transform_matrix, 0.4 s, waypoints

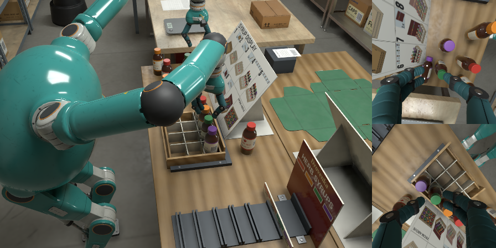R 503 -123 182, -2 2 -100, -76 65 2, 35, tips 0 -27 146, 12 25 147, -12 25 146. L 548 299 196, 1 -1 -100, -100 -7 -1, 36, tips 0 27 145, 12 -26 147, -12 -26 147. Base. Camera 291 -908 856, 13 73 -67, 99 -17 1
right matrix: -0.655 -0.756 -0.016 0.503 -0.756 0.654 0.018 -0.123 -0.003 0.024 -1.000 0.182; gripper: 0.035; thumb: 0.000 -0.027 0.146; index: 0.012 0.025 0.147; middle: -0.012 0.025 0.146
left matrix: 0.071 -0.997 0.007 0.548 -0.997 -0.071 -0.007 0.299 0.007 -0.007 -1.000 0.196; gripper: 0.036; thumb: 0.000 0.027 0.145; index: 0.012 -0.026 0.147; middle: -0.012 -0.026 0.147
base: 0.000 0.000 0.000

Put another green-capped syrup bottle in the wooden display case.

right matrix: -0.655 -0.756 -0.016 0.503 -0.756 0.654 0.018 -0.123 -0.003 0.023 -1.000 0.182; index: 0.012 0.025 0.146
left matrix: -0.082 -0.997 0.003 0.519 -0.997 0.081 -0.013 0.281 0.013 -0.004 -1.000 0.156; gripper: 0.037; index: 0.012 -0.027 0.146; middle: -0.012 -0.027 0.147
